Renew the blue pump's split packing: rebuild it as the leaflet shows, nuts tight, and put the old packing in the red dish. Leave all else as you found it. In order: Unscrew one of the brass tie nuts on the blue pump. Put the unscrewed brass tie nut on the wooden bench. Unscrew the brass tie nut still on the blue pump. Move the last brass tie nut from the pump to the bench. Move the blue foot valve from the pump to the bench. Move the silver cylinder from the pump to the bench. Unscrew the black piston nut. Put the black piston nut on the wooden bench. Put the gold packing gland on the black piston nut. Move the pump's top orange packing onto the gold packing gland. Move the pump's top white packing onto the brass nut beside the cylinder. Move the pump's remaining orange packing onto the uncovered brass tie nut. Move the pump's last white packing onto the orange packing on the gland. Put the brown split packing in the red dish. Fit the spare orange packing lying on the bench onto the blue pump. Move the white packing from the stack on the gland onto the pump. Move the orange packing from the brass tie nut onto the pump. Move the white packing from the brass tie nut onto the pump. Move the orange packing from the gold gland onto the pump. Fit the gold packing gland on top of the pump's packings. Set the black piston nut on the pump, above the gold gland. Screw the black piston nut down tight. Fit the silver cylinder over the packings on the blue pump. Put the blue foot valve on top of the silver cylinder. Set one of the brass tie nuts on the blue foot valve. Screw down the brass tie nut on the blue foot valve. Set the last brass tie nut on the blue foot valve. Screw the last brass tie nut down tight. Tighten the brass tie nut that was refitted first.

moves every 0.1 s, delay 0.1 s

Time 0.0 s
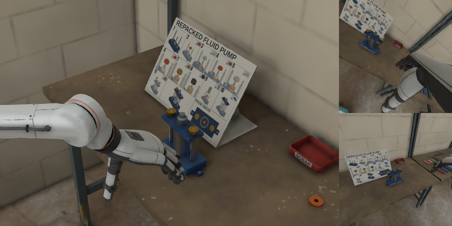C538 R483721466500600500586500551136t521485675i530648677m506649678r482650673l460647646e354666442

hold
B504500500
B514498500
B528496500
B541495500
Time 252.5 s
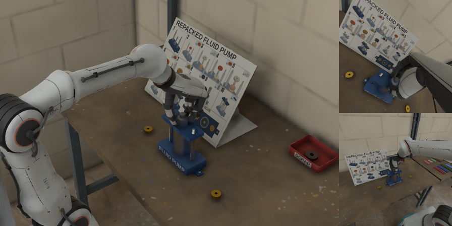C538 R512738553500600500582500557032t521538677i534590678m509592678r486560580l469559573e422663451

Rr500498509l501498507
Rl501500505
Rr500499506l500501504
R500500500r500500503l500500502
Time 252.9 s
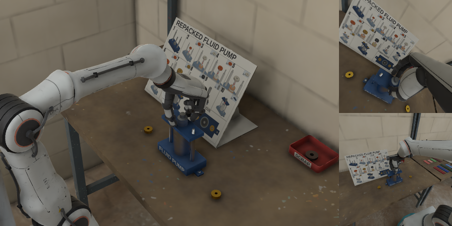C538 R512738553500600500582500557043t521534677i534598678m509598678r486557589l469556580e422663451

Rl500499502
hold
Rr500500501l501499501
R500497499l501499501
R500486499
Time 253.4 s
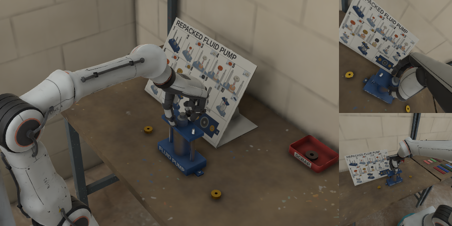C538 R512738553500600500582500557043t521534677i534598678m509598678r486557593l469556584e422663451

R499474500
R494466506500498500500
R486468514500497500500
R477487525500496500500
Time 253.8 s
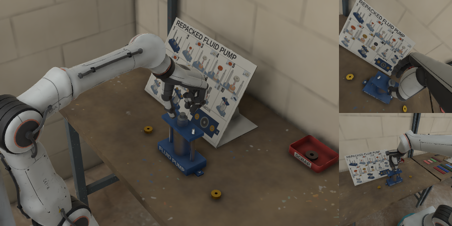C538 R511729554500600500581500558043t521534677i534598678m509599678r486557594l470555584e421663451

R471507532500496500500
R469520534500496501500
R470525533500496501500
R473531530501496500500
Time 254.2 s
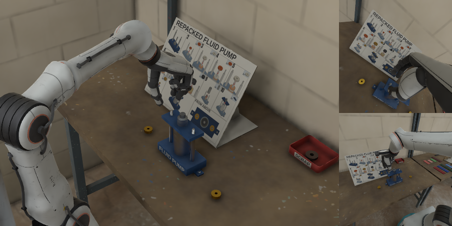C538 R501727565501600500579500562043t521534677i534598678m509599678r486557594l470555584e426662452

R475536527501496500500
R477539524501496501500
R480540521501496501500
R485541515501496501500
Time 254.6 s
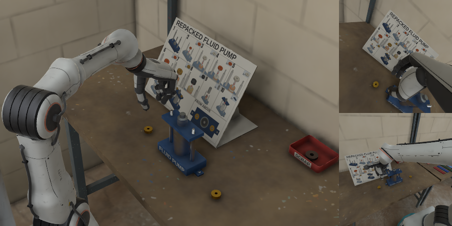C538 R489744580501600499574500567043t521534677i534598678m509599678r486557594l470555584e431661459

R490540509501497501500
R496536503
R499529500502499500500
R500519499
